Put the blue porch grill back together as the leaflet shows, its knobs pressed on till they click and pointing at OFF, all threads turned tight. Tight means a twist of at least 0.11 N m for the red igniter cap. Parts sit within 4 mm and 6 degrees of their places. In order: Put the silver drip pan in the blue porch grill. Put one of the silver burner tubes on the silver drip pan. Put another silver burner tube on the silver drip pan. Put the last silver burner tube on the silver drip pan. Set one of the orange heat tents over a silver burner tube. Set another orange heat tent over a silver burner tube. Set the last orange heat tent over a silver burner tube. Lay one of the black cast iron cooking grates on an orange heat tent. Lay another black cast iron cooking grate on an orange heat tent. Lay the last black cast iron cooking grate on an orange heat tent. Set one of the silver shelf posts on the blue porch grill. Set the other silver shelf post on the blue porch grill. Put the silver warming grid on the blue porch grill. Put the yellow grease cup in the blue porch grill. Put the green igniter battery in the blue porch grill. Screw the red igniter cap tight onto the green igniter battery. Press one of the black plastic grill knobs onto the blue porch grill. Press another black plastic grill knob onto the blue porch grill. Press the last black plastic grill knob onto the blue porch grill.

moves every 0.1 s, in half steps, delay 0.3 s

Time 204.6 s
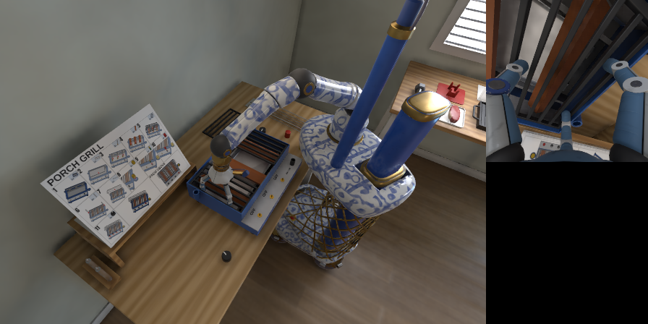C551 R487719391495600499447497415114t500431648i556530647m446531647e552624432

Rt500516499i509492499m493491499
R503498503t500512500i513494499m489492499
Rt500509501i513496500m488494500
R503496503t500507501i511497500m488496500
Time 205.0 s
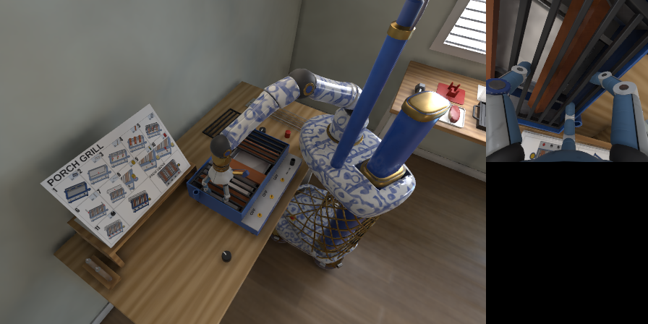C551 R487719391495600499447497415088t500433647i536527648m464528647e552623432

Rt500506501i508498500m491497500
Rt500505501i506498500m494498500
Ri505498500m495498500
Rt500504501i502499500m498499500
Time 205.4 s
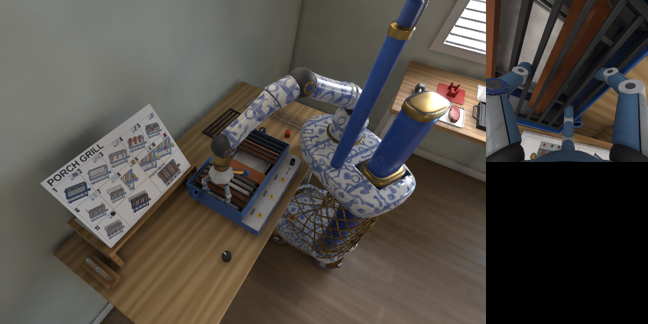C551 R487719391495600499447497415101t500434646i547529647m455529647e553623432

Ri501500500
R500494500i501500500m498499500
R500468500t500503500
R499442508500504500500i502499500
R489440543500516500500t500501500i505502500m495502500
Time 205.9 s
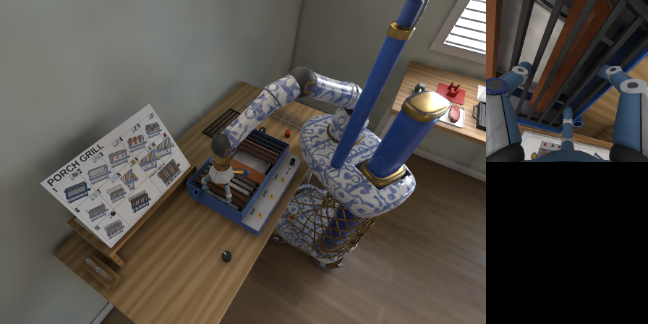C551 R487719391495600499447497415106t500433647i550531647m451530647e553623432

R476454583499530497500t500498500i506503500m493504500
R470474609499538497500t500495500i507504500m492505500e500482541
R470488620499542497500i505503499
R472494620498546499500
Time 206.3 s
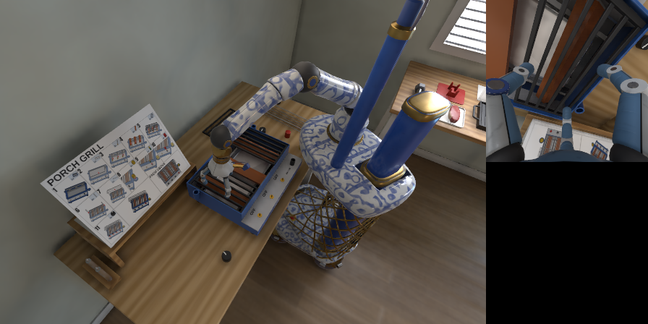C551 R485708397495600499440496420108t500436647i553531647m448530647e554617438

R474496621498544499500
R482496607501538498500
R488496590501532498500
R492496570500526500500
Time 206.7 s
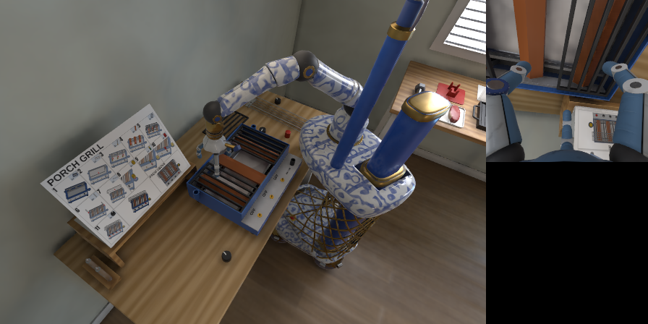C551 R479706423496600499418496444121t500431647i559534647m441534647e554614448

R494498560500522500500
R495504574501526498500
R494514597501536498500
R495528611500540500500
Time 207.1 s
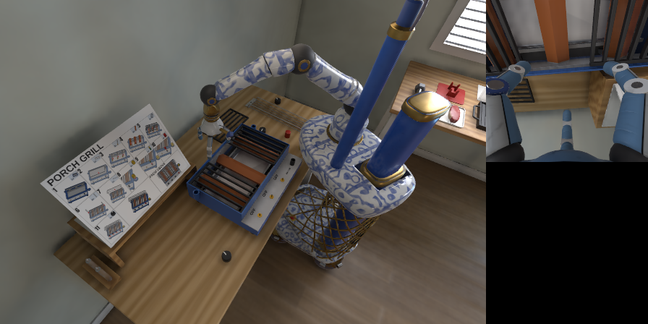C551 R476705440497600499408497462121t500431647i559535646m441534647e553614453

R500540615500540500500
R505550613500540500500
R506556611500540500500
R511562609501538498500
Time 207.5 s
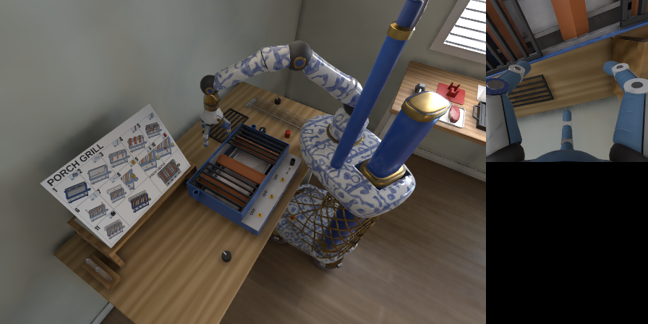C551 R475708459498600500401498486121t500431647i560535646m441534647e552616461

R514562608501538498500
R516562606500538500500
R520562608500538500500
R523560607500538500500
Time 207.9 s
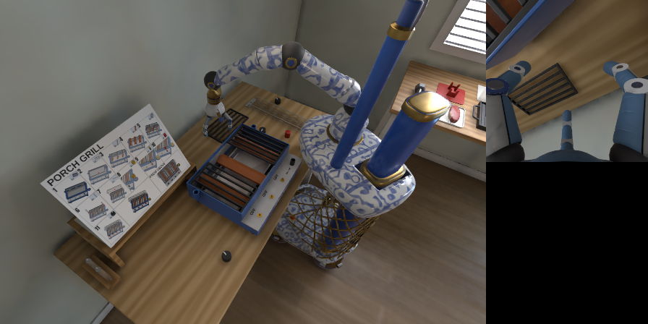C551 R476720484499600500401499516121t500431647i560535646m441534647e549622471

R523556601502536501500
R520546582502530501500
R515534558502522501500
R508520534500512500500
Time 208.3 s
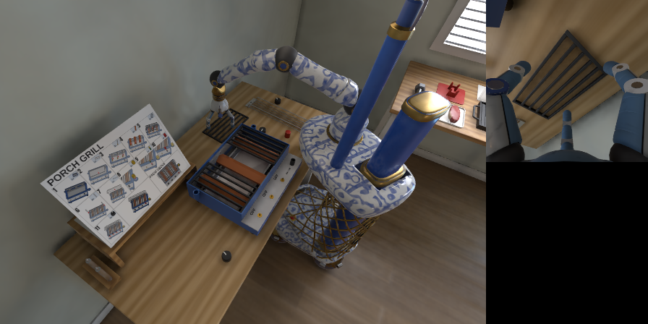C551 R481736510500600500411500547121t500431647i560535646m441534647e547634485

R504508517500506500500
hold
hold
R500500500
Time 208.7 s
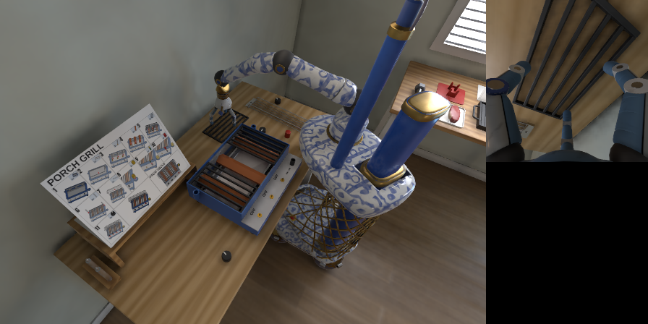C551 R483742520500600500419500558121t500431647i560535646m441534647e547639490

hold
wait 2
R498512499
R498524499
R498530499500498500500
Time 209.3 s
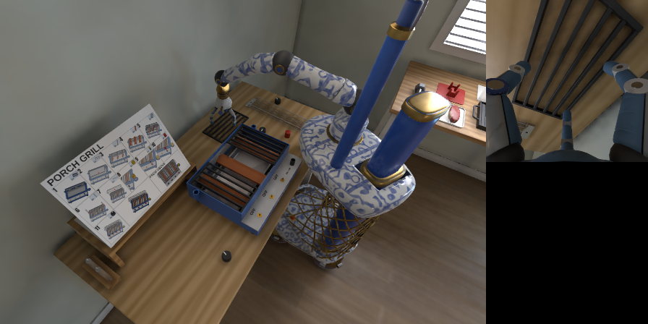C551 R483742521500600500419500559121t500431647i560535646m441534647e547639490

R500530500
R500524500
R500518500
R500512500
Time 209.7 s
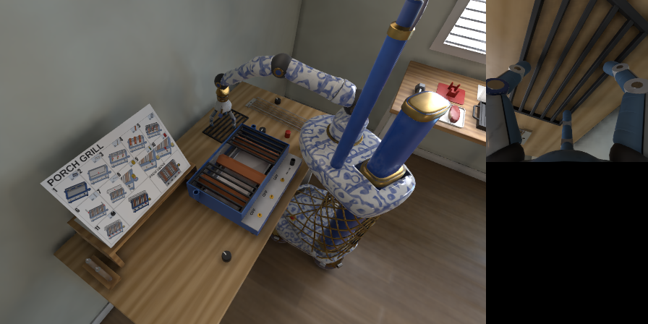C551 R483748521500600500419500558121t500431647i560535646m441534647e546644490

hold
Rt500501500
Rm500500499
hold
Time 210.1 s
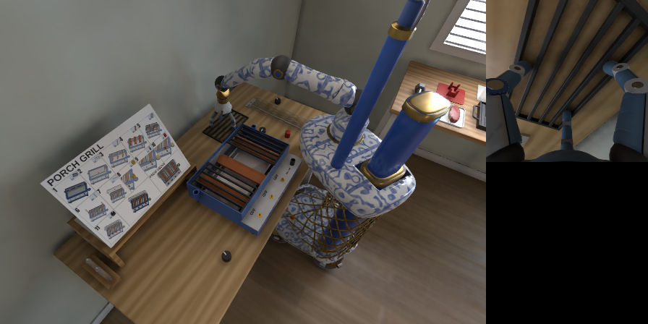C551 R483749521499600500419499558121t500431647i559534646m441534647e546645491

Ri500501501
Rt500504500i496498501m503499500
Rt500506500i494497500m506497500
Ri495497500
Ri494497501m507496501
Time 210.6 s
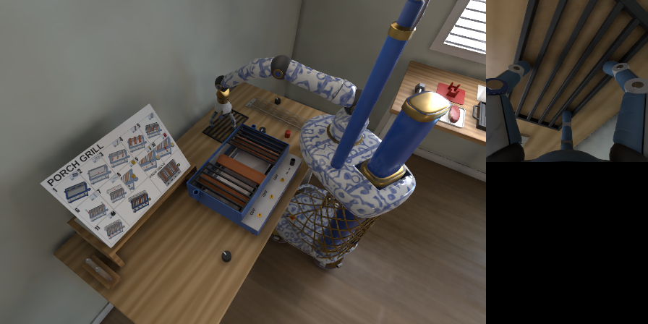C551 R483749521499600500419499558121t500431646i559534646m441534646e546645491

Ri493496501m507496501
Rt500504501m507496501
Rt500500501
Ri493496501m507496501
Ri493496501
Rm502499501
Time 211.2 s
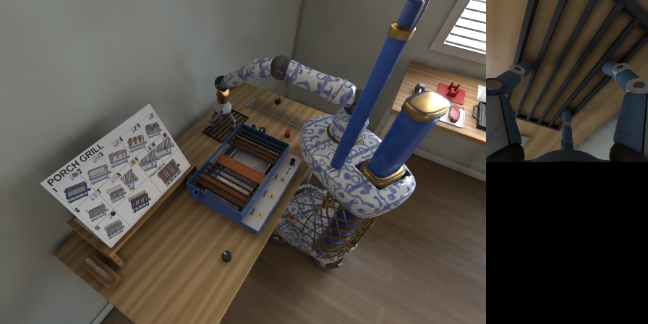C551 R482750521499600500419500558115t500433646i558533645m445532646e546645491

Ri493497501
hold
hold
Ri493496501
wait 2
Rt500511501i486492502m513493501
Rt500532498i461478494m538478494
Rt500551490i442467479m558467478
Rt500555487i443465473m556465473
Rt500558485i454464469m546465469
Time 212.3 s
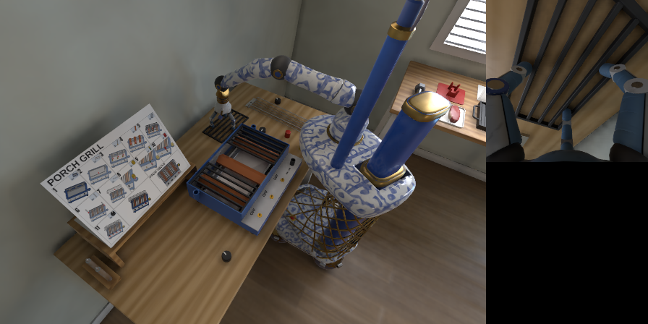C551 R482749521499600500419499558103t500435647i549530646m452529646e546645491

R502510501t500562481i476467481m524467481
R499510502t500561482i486467486m514467486
R498508504i490467488m509467488
R497508503i491466487m508466487
